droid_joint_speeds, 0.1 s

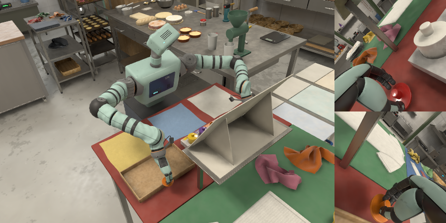R joints 113 77 -104 90 -122 62 -133, 654 -347 921, 1 -1 -100, 96 -29 1, 9, tips 13 28 104, 20 50 105, 5 50 105. L joints 71 74 -53 105 82 -72 63, 604 263 871, 1 0 -100, -99 17 -1, 34, tips 13 -16 105, 20 -63 106, 6 -63 105. Torso joints 153. Base. Camera 1230 -691 1828, -66 43 -62, 59 80 -7

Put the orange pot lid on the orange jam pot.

[0.23, 0.32, -0.01, 0.86, -0.30, 0.32, 0.28, 1.00, 0.000, 0.000, 0.000, 0.000, 0.000, 0.000, 0.000, 0.000, 0.000, 0.00, -0.01, 0.00, -0.01, 0.00, 0.00, -0.01, 0.57, 0.000, 0.000, 0.000, 0.000, 0.000, 0.000, 0.000, 0.000, 0.000, 0.000, 0.000, 0.000, 0.00]
